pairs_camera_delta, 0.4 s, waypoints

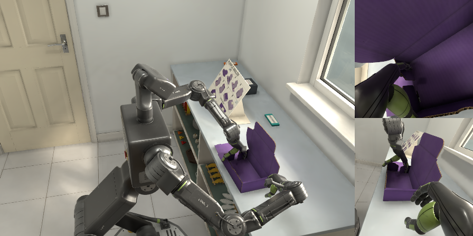R 401 322 1384, -30 62 72, 22 -69 69, 38, tips 15 20 124, 21 74 125, 4 74 125, -12 75 122, -28 76 110. L 296 218 1655, -31 77 55, -84 5 -54, 96, tips 15 23 117, 25 -116 118, 4 -117 119, -12 -117 116, -28 -113 96. Base. Camera 1905, 1 -83 -56

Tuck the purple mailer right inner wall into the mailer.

R: position x=+37 y=-7 z=+1 rotation rx=+7.7 ry=+9.5 rz=+25.5 thumb thumb_x=+0 thumb_y=+0 thumb_z=+0 index index_x=+0 index_y=+0 index_z=+0 middle middle_x=+0 middle_y=+0 middle_z=-1 ring ring_x=+0 ring_y=+0 ring_z=+0 little little_x=+0 little_y=+0 little_z=+0 | L: position x=-4 y=+5 z=+3 rotation rx=+1.3 ry=-0.7 rz=+2.8 thumb thumb_x=+0 thumb_y=+0 thumb_z=+0 index index_x=-22 index_y=+9 index_z=+1 middle middle_x=+12 middle_y=+2 middle_z=+0 ring ring_x=+0 ring_y=+0 ring_z=+0 little little_x=+0 little_y=-1 little_z=-1 | base forward=+0 left=+0 turn_left=+0.0
